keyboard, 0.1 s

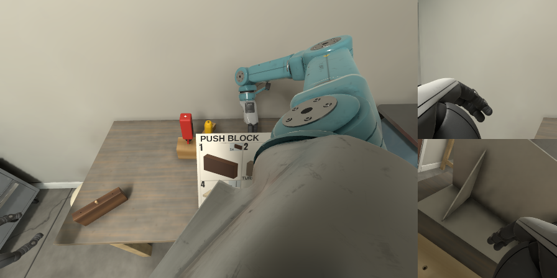R 177 516 485, 13 99 2, -4 2 -100, 96, tips 15 -12 123, 21 106 124, 4 107 125. L -473 475 104, 10 59 80, 68 55 -49, 58, tips 15 -10 124, 21 -83 126, 4 -83 125. Base. Head -55 49. Camera 629, 0 76 65, 100 0 0

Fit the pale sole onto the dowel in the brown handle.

R> d4 f19
